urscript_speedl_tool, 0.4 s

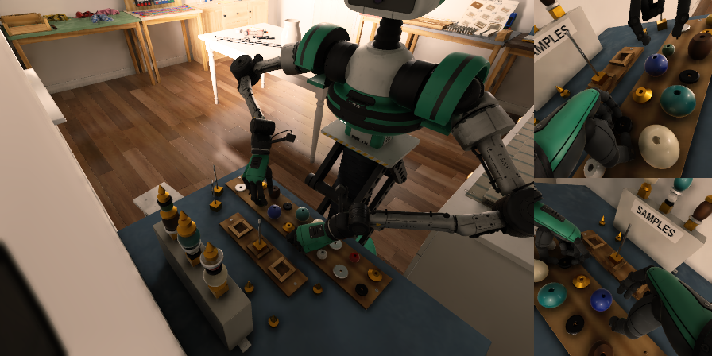R 2 625 631, 24 96 -11, -44 0 -90, 39, tips 15 20 124, 24 74 125, 6 73 125, -10 40 66, -22 39 60. L 116 697 502, -5 96 27, 100 3 7, 15, tips 17 -26 106, 17 -67 107, 6 -44 67, -10 -40 59, -21 -40 53. Base. Camera 702, 0 66 76, 100 -1 0

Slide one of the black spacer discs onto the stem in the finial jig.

speedl(in_tool([0.000, 0.000, 0.000, 0.00, 0.00, 0.00]), a=5) # right
rq_move(152) # right
set_thumb([0.000, 0.000, 0.000]) # right
set_index([0.000, 0.000, 0.000]) # right
set_middle([0.000, 0.000, 0.000]) # right
set_ring([0.000, 0.000, 0.000]) # right
set_little([0.000, 0.000, 0.000]) # right
speedl(in_tool([0.007, -0.001, -0.027, 0.00, 0.00, 0.00]), a=5) # left
rq_move(254) # left
set_thumb([0.000, 0.000, 0.000]) # left
set_index([0.000, 0.000, 0.000]) # left
set_middle([0.000, -0.003, -0.004]) # left
set_ring([-0.002, -0.002, -0.004]) # left
set_little([-0.001, -0.004, -0.004]) # left
set_base([0.000, 0.000, 0.000])
